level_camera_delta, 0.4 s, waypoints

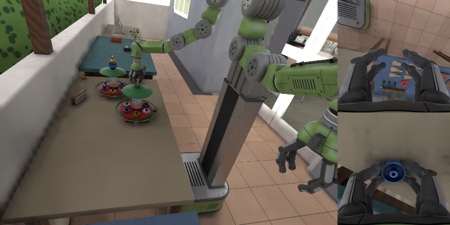R -169 595 1320, 0 100 0, -65 0 -76, 34, tips 19 -25 146, 18 25 146, -18 25 146, -18 -26 146. L 361 327 291, 0 100 0, 38 0 -92, 36, tips 18 26 147, 18 -26 147, -18 -26 147, -18 26 147. Base. Camera 611, 7 54 84, 99 -13 0

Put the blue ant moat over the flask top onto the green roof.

R499483499500500500485t500525490i500465484m500465485r500535484 L500500500t500500500i500500500m500500500r500500500 B500500500
